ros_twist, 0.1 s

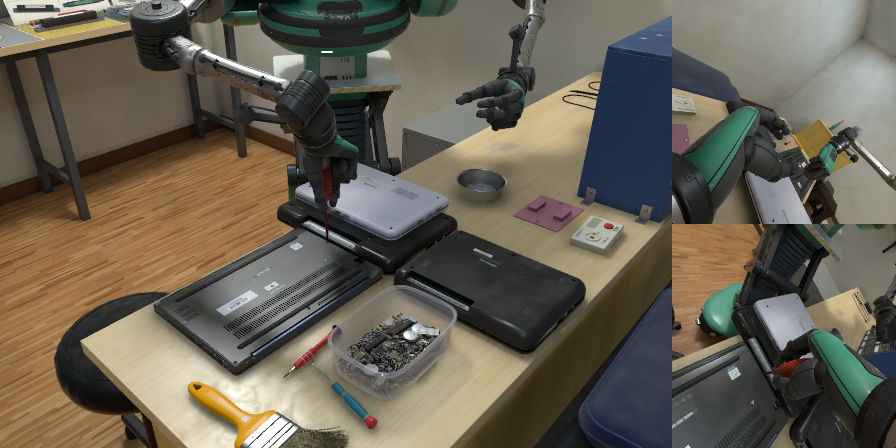R 490 -70 100, 12 4 -99, -92 38 -9, 9, tips 16 33 124, 24 58 125, 6 56 124, -10 43 56, -22 42 51. L 363 211 207, 37 -93 -2, -93 -36 -3, 42, tips 15 -18 124, 23 -75 126, 6 -75 125, -10 -40 66, -21 -39 60. Base. Camera 1373 -137 584, -85 8 -51, 11 99 -2

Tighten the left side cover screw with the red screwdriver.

right_twist: {linear: {x: -0.002, y: -0.005, z: -0.002}, angular: {x: 0.01, y: 0.02, z: 1.57}}
right_gripper: {position: 0.001}
right_thumb: {thumb_x: 0.000, thumb_y: 0.000, thumb_z: 0.000}
right_index: {index_x: 0.000, index_y: 0.000, index_z: 0.000}
right_middle: {middle_x: 0.000, middle_y: 0.000, middle_z: 0.000}
right_ring: {ring_x: 0.000, ring_y: 0.000, ring_z: 0.000}
right_little: {little_x: 0.000, little_y: 0.000, little_z: 0.000}
left_twist: {linear: {x: 0.000, y: 0.000, z: 0.000}, angular: {x: 0.00, y: 0.00, z: 0.00}}
left_gripper: {position: 0.042}
left_thumb: {thumb_x: 0.000, thumb_y: 0.000, thumb_z: 0.000}
left_index: {index_x: 0.000, index_y: 0.000, index_z: 0.000}
left_middle: {middle_x: 0.000, middle_y: 0.000, middle_z: 0.000}
left_ring: {ring_x: 0.000, ring_y: 0.000, ring_z: 0.000}
left_little: {little_x: 0.000, little_y: 0.000, little_z: 0.000}
cmd_vel: {linear: {x: 0.000, y: 0.000}, angular: {z: 0.00}}
